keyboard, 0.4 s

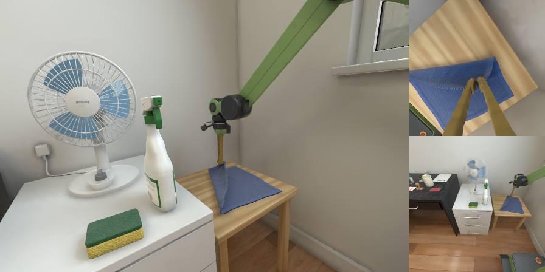R 56 325 828, -4 100 0, -14 -1 99, 4. Camera 422, -2 23 97, 100 6 0

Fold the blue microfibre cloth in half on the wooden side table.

> d51 f41 w2 q8 l1
